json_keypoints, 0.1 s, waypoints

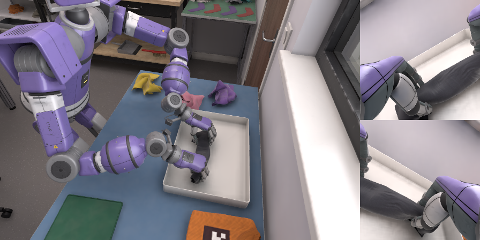R 565 -182 32, 32 8 -94, 95 -3 32, 13, tips 15 23 126, 20 52 126, 3 50 127, -13 48 123. L 558 -25 32, 31 -11 -95, -95 -3 -31, 38, tips 16 -11 125, 21 -65 126, 4 -63 127, -12 -61 121. Base. Camera 578 -669 762, -15 71 -69, 97 23 3
{"right": {"points": [527.1, -191.2, 145.5, 549.8, -181.2, 26.9, 580.7, -182.1, 37.3], "thumb": [15.2, 23.4, 126.0], "index": [19.9, 52.0, 126.1], "middle": [3.1, 49.9, 126.9], "ring": [-13.0, 48.4, 122.5]}, "left": {"points": [520.7, -11.8, 145.4, 529.9, -25.9, 23.1, 585.3, -24.2, 40.9], "thumb": [16.3, -10.8, 124.7], "index": [21.0, -64.7, 125.8], "middle": [3.8, -63.4, 126.7], "ring": [-12.1, -60.9, 121.2]}, "base": [0.0, 0.0, 0.000]}

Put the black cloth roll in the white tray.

{"right": {"points": [528.6, -190.3, 144.5, 553.2, -180.2, 27.1, 572.4, -180.7, 32.8], "thumb": [16.5, 51.4, 118.0], "index": [20.0, 37.1, 119.9], "middle": [4.9, 42.2, 122.5], "ring": [-12.6, 47.2, 121.7]}, "left": {"points": [521.3, -11.8, 145.2, 534.2, -25.5, 24.7, 576.3, -24.2, 37.1], "thumb": [16.5, -35.9, 120.7], "index": [20.7, -55.1, 122.7], "middle": [3.9, -54.4, 123.5], "ring": [-11.8, -59.7, 121.1]}, "base": [-0.5, 0.1, 0.000]}
